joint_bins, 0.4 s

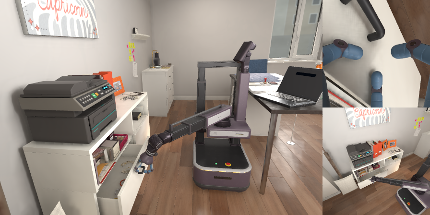R joints 40 149 149 -22 -73 -65, 616 -587 141, 0 -47 -88, 87 43 -23, 44, tips 0 -29 132, 27 15 133, -26 16 132. Torso joints 187. Camera 1621 -247 920, -93 -17 -31, -16 99 -4

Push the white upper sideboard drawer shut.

140 145 145 132 132 116 88 128 127 128 128 128 128 128 128 128 128
